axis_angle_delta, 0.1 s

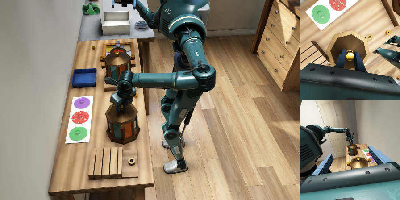R 347 -160 388, 3 100 -7, 100 -3 8, 110. L 367 432 169, 18 -23 -96, -74 -67 2, 25. Base. Camera 286 1304 1033, -4 -73 -69, -100 6 0

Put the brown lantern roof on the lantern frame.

right position: 0.0 0.0 0.0
left position: 0.0 0.0 -0.1; gripper: 4.6
base: 0.0 0.0 0.0
